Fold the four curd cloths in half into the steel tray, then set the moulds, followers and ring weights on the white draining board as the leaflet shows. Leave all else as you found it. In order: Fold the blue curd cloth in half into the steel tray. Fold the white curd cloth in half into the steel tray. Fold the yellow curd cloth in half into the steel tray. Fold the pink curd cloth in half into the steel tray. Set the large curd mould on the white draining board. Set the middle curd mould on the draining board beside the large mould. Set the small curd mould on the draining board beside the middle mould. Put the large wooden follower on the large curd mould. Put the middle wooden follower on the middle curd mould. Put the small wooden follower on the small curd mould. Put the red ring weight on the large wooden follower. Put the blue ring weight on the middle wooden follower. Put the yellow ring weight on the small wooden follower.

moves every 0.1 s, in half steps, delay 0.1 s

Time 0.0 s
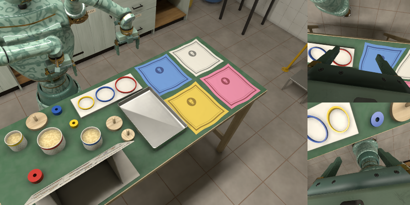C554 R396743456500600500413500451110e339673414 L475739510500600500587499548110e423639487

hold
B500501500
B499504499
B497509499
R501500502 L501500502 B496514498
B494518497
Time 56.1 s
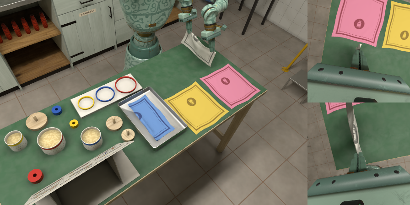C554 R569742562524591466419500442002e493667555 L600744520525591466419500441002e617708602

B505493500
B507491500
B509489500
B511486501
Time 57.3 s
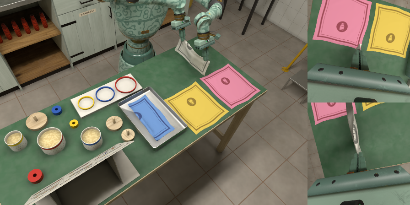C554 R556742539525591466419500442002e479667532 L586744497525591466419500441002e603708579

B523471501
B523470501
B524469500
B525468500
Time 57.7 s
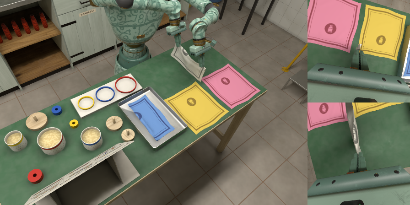C554 R549742527525591466419500441002e473667522 L579744485525591466420500441002e598708569

B525468501
L500500500 B525468501
B525468501
B526467501
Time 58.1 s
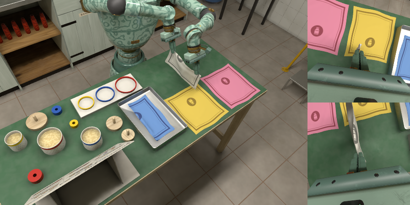C554 R540742512525591466419500441002e465667507 L571744471525591466420500441002e589708555

B526467500
B525468500
B525468501
B525468501
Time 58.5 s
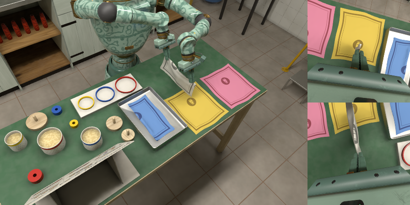C554 R531742496525591466419500441002e454667488 L561744454525591466420500440002e578708536

B524469501
B523471500
B522471500
B522472501
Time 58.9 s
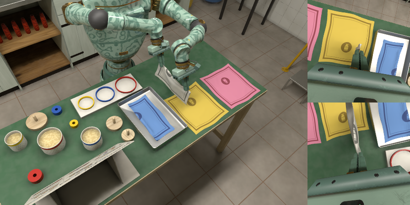C554 R523742482525591467419500441002e446667474 L554744440525591466420500440002e570708523

B521474501
B520475501
B518477500
B516479500
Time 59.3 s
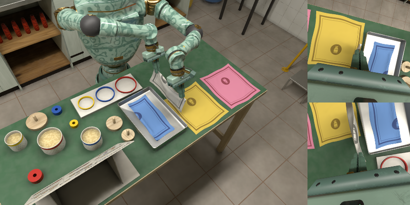C554 R516742470525591467419500441002e439667463 L547744429525591467420500440002e563708511

B515481500
B514482501
B512484501
B510486500
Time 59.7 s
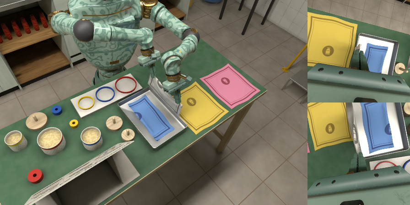C554 R512742463525591467420500441002e435667456 L543744421525591467420500440002e560708505

B509489500
B507491500
B505493500
B504495500
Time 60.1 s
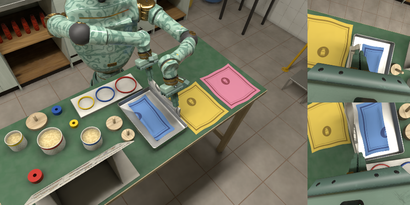C554 R509742458525591467420500441002e432667451 L540744417525591467420500440002e556708500

hold
hold
hold
hold
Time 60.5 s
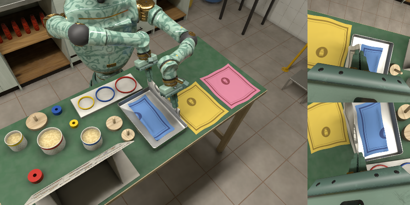C554 R508742457525591467420500441002e432667449 L540744416525591467420500440002e556708498

hold
hold
hold
hold
R499500496 L499498496
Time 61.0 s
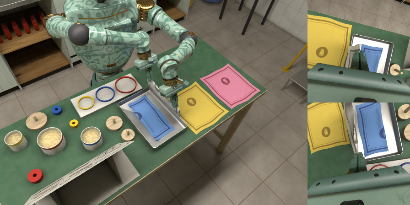C554 R508742457525591467420500441002e432667449 L539744416525591466420500440002e556708498

R501500489 L501500489
R502500483 L500500484
R499502482499500498500 L499502482499500498500
R499502480 L499502480
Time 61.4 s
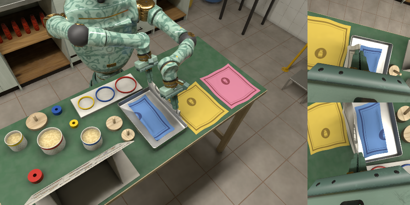C554 R509742455525591467420500441002e431668449 L540744413525591467420500440002e554708497

R499504480 L496502478499502498500
R495504481501500498500 L495504481
R491506484 L491506482501500498500
R486510485501500498500 L487508485
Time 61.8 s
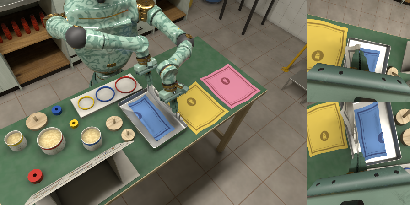C554 R508743450527591467420502441002e429669447 L539745409526591467420501440002e551708494

R484512486503500497500 L484510486503500495500
R480516487505500495500 L482516486503500495500
R477520486505500495500 L477520484503500495500
R475522486503500495500 L475522484503500495500
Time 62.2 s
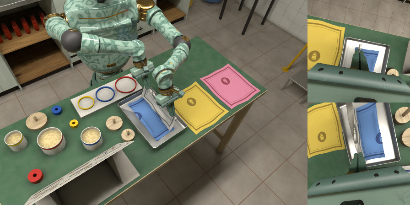C554 R504746447529591469420506441002e425671443 L536748405529591469420505440002e546709490

R475522486503500495500 L475522486505500495500
R477522486505500495500 L477522486503500495500
R477524486505500495500 L477522486503500495500
R478524487503500495500 L477524486503500495500
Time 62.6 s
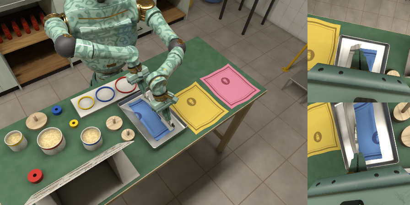C554 R500751444533590472420510441002e419674438 L531753402532590471420510441002e540710485

R480524487503500495500 L479522485503500495500
R480524487503500497500 L480522487503500495500
R480524487503500497500 L480524487503500495500
R480524489503500495500 L482526486503500495500
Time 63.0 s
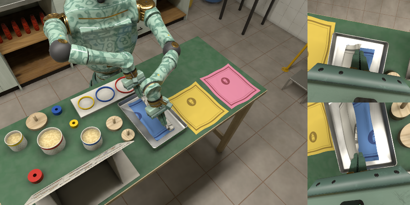C554 R495756441535590474420514441002e414678435 L526758399535590474421514441002e533711481

R483524490503500495500 L482524488503500495500
R484524488503500495500 L482522488503500495500
R485524490505500495500 L483522490503502497500
R485522492 L485522490503500497500
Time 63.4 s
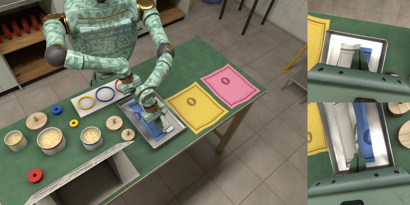C554 R492762438538589476421518441002e409682432 L523764396538589476421518441002e526713478

R486520494503500497500 L487520491501500496500
R488518493 L488518493501500496500
R490518492501500498500 L490518494
R490516494501500498500 L490516494
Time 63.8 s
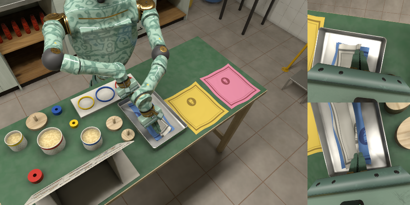C554 R489766436540589477422521442002e405685430 L520768394541588477421521442002e519714476

R493514496 L493514496501500498500
R495510497 L493512496
R495508497 L493508498
R496504499501500498500 L498504499
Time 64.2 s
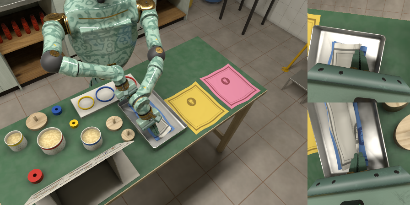C554 R488769435541588478422522442002e403688429 L519771393542588478422522442002e514715475

R498502501
R500500500500500500500
hold
R501498502
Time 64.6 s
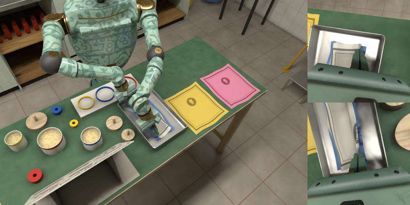C554 R488770435542588478422523442002e402689429 L518772393542588478422522442002e513715475

hold
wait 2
R499496502
hold
hold
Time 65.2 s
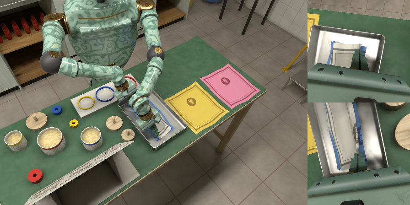C554 R487769435542588478422522442002e402689429 L518772393542588478422522442002e513715475

hold
hold
R503494503 L501494504
R505488505499500502500 L505488505499500502500
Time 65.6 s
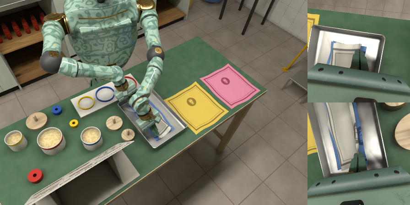C554 R488769435542588478422523442002e403688429 L519771393542588478422522442002e513715475

R508482506497500503500 L508482506
R510480506497500503500 L510478508499500504500
R510478508497500503500 L508476508497500505500
R513476509497500505500 L511474509
